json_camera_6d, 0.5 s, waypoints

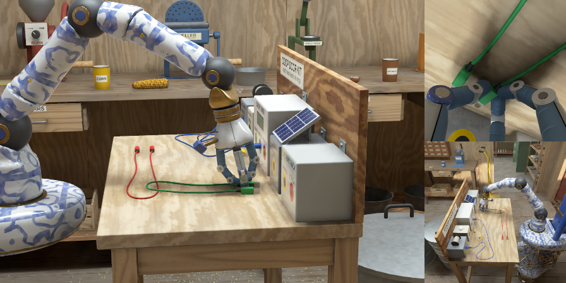R 70 92 1587, 23 95 22, -8 -21 97, 7, tips 0 -15 145, 8 7 143, -5 7 142. Base. Camera 474, -1 -97 -23
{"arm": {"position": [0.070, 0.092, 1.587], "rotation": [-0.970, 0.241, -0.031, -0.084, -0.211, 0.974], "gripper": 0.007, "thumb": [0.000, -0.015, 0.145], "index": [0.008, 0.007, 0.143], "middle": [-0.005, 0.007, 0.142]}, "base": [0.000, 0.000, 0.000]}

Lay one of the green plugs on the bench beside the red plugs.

{"arm": {"position": [0.070, 0.060, 1.580], "rotation": [-0.970, 0.240, -0.031, -0.085, -0.216, 0.973], "gripper": 0.000, "thumb": [0.000, -0.002, 0.139], "index": [-0.003, -0.002, 0.136], "middle": [0.003, -0.002, 0.136]}, "base": [0.000, 0.000, 0.000]}
